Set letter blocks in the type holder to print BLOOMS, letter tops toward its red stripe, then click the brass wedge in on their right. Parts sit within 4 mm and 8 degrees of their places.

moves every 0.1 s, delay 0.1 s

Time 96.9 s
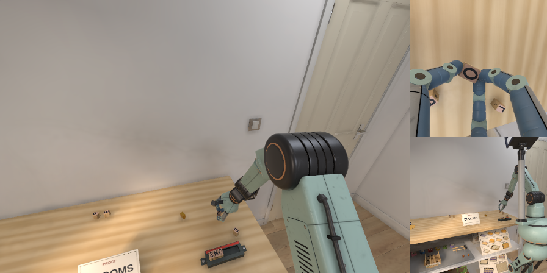C527 R518667365461590518512486598016t500468648i506505646m494505646e545538305

R506505449492475502500
R505506458491479501500
R504507467492483500500
R503507477494488500500
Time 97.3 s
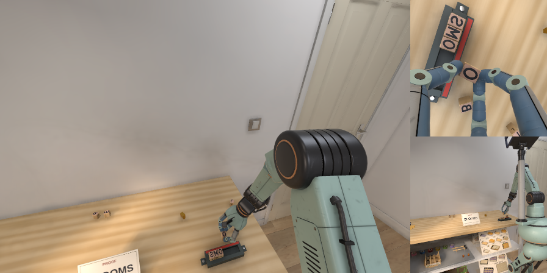C527 R520669346457590498483494598016t500468648i506505646m494505646e546537304

R502505487495493500500
R501502494
R500501498
hold
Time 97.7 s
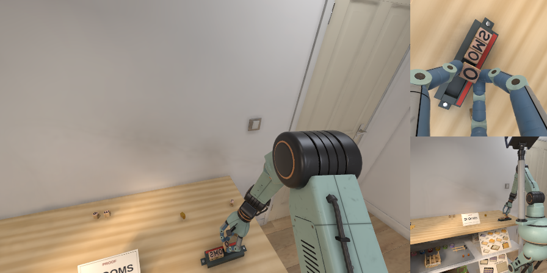C527 R521671339458590487471501596016t500468648i506505646m494505646e547538305

hold
hold
R498504500499500498500
R497509499
R497514499500500498500
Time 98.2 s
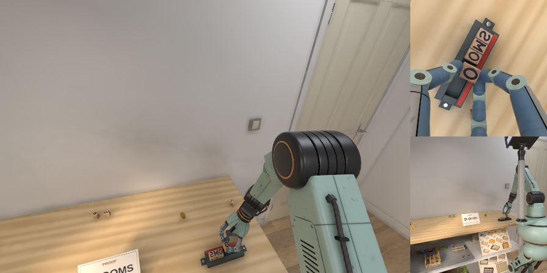C527 R521671339459590486471502596016t500468648i506505646m494505646e546539306

R499516499
R499515499
R499512500
R498509500
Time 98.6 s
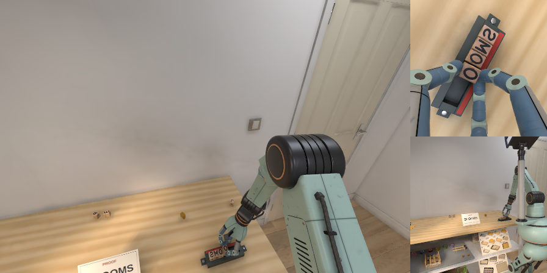C527 R520678339460591486471502596016t500468648i506505646m494505646e545543310

R499506500
hold
R500501500
hold
